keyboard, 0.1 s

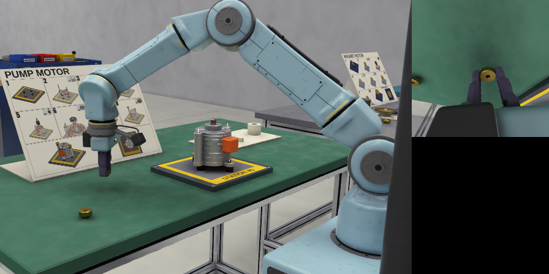R -233 335 1069, 0 100 0, 9 0 100, 24. Camera 382, 1 23 97, 100 -2 0

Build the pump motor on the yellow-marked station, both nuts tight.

> d19 r9 w8 q5 x24
